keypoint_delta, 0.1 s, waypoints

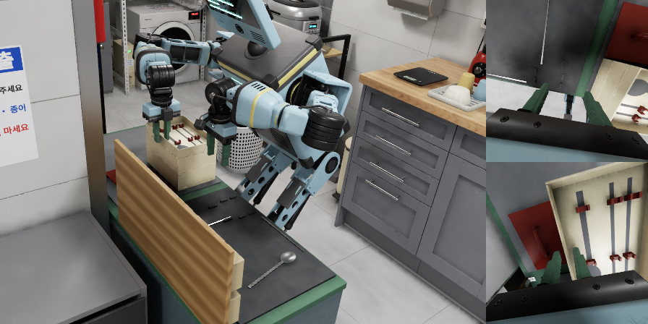R -209 745 1436, 0 100 0, 80 0 59, 24. L -21 728 1302, 0 100 0, -60 0 80, 66. Base. Camera 903, 4 49 87, 100 -8 0

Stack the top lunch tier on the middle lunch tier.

R499480500502500500502500500 L500500500500501500500501500 B500500500
